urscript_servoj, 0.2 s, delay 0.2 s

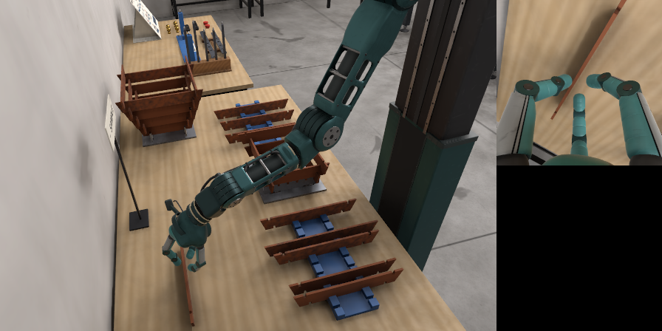R joints -14 24 58 -27 -33 -146, 615 94 91, 23 -2 -97, -97 7 -23, 24, tips 0 -21 152, 18 10 152, -18 10 152. Torso joints 793. Base. Camera 602 709 851, -20 -76 -62, -96 29 -5
servoj([-0.2455, 0.4186, 1.0167, -0.4773, -0.5807, -2.5441])
rq_move(213)
set_thumb([0.000, -0.021, 0.152])
set_index([0.018, 0.010, 0.152])
set_middle([-0.018, 0.010, 0.152])
set_torso([0.793])
set_base([0.000, 0.000, 0.0000])

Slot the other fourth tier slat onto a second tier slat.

servoj([-0.2458, 0.4570, 0.8821, -0.5307, -0.4699, -2.4870])
rq_move(214)
